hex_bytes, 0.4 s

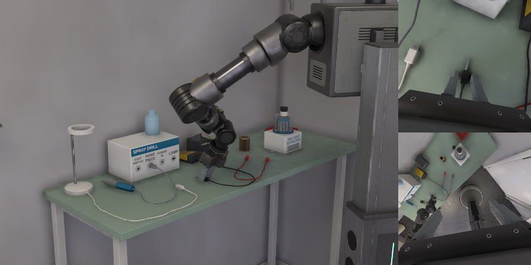R 404 128 2156, 0 100 0, 98 0 22, 110. L 23 741 1989, -33 91 26, 61 0 79, 28. Camera 758, 0 27 96, 100 0 0

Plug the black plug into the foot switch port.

800800800800800800000803800808800800800FFF
